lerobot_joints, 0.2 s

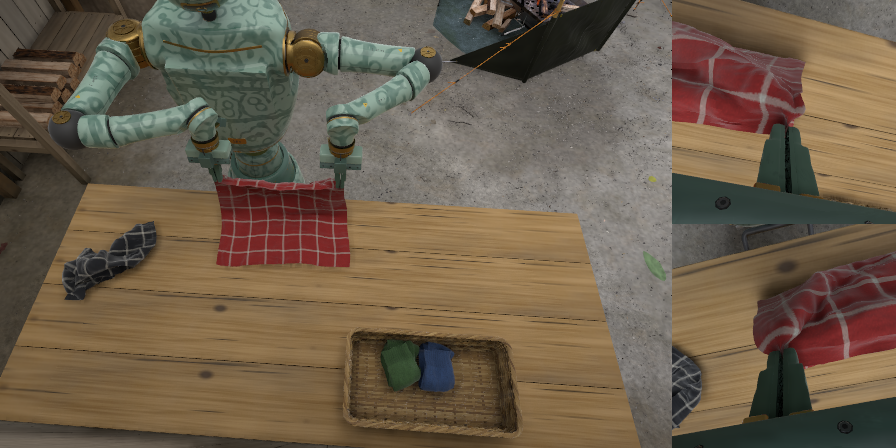R joints 98 14 -92 124 116 -111 146, 364 -7 991, 16 0 -99, -1 100 0, 2. L joints 27 91 -22 142 108 -97 82, 363 347 994, 20 1 -98, 0 100 1, 2. Torso joints 330. Base. Camera 988 364 1900, -48 -2 -88, -6 100 1
{"right_j1.pos": 98.2, "right_j2.pos": 13.9, "right_j3.pos": -92.2, "right_j4.pos": 124.0, "right_j5.pos": 116.1, "right_j6.pos": -111.4, "right_j7.pos": 145.6, "right_grip.pos": 2, "left_j1.pos": 27.3, "left_j2.pos": 90.7, "left_j3.pos": -21.9, "left_j4.pos": 141.9, "left_j5.pos": 108.0, "left_j6.pos": -96.9, "left_j7.pos": 81.9, "left_grip.pos": 2, "t1.pos": 329.9, "forward.pos": 0.0, "left.pos": 0.0, "turn_left.pos": 0.0}

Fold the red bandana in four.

{"right_j1.pos": 96.2, "right_j2.pos": 13.7, "right_j3.pos": -92.8, "right_j4.pos": 124.0, "right_j5.pos": 116.7, "right_j6.pos": -110.1, "right_j7.pos": 145.2, "right_grip.pos": 0, "left_j1.pos": 27.6, "left_j2.pos": 90.6, "left_j3.pos": -24.8, "left_j4.pos": 142.0, "left_j5.pos": 109.5, "left_j6.pos": -98.2, "left_j7.pos": 82.7, "left_grip.pos": 0, "t1.pos": 327.3, "forward.pos": -0.1, "left.pos": -0.2, "turn_left.pos": 0.0}
